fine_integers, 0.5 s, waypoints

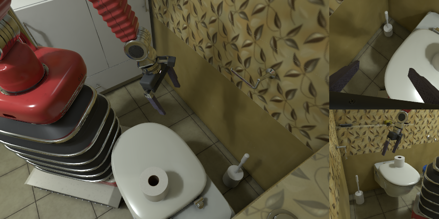R 545 102 250, 32 7 -94, -23 -96 -14, 128. Camera 670 -407 882, -17 57 -80, 97 23 -4
54466,10238,25023,-29723,3808,-4789,12800

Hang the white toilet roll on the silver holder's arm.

54071,-9139,19356,-29519,5436,-9076,12800
